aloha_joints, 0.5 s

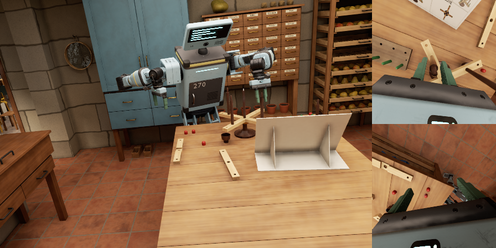R joints 12 88 26 135 99 -102 -65, 313 -394 1027, 0 0 -100, -94 -34 0, 110. L joints 128 23 -101 71 -85 77 -142, 651 141 1046, 27 -4 -96, -18 -98 -1, 34. Torso joints 436. Base. Camera 2060 -695 1567, -90 23 -36, 29 95 -11
[2.231, 0.400, -1.770, 1.245, -1.490, 1.340, -2.481, 0.31, 0.213, 1.528, 0.458, 2.354, 1.730, -1.787, -1.133, 1.00, 0.436, 0.000, 0.000, 0.000]

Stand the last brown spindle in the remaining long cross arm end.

[2.336, 0.453, -1.730, 1.245, -1.459, 1.452, -2.433, 0.40, 0.213, 1.531, 0.456, 2.353, 1.731, -1.783, -1.132, 1.00, 0.436, 0.000, 0.000, 0.000]
